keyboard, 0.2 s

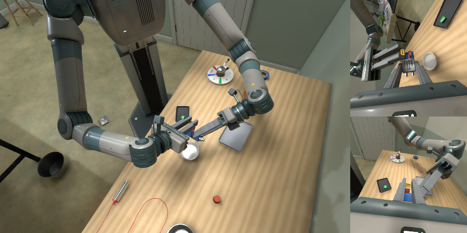R 9 628 369, 57 49 66, 78 -8 -61, 19. L 28 665 329, -84 49 -21, 39 84 38, 44. Camera 819, -8 84 53, 100 9 0

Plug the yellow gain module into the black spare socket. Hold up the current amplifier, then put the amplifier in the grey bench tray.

R> a1 f1 s1 x19 L> r1 x10
